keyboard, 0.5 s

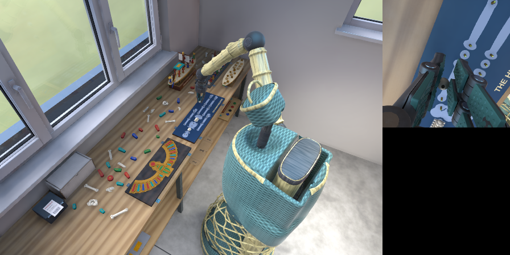R 86 1269 1479, -1 100 0, 94 1 -35, 16. Base. Camera 1348, 1 73 68, 100 -1 0

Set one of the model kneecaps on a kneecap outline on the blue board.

> d36 f19 w19 e7 x4
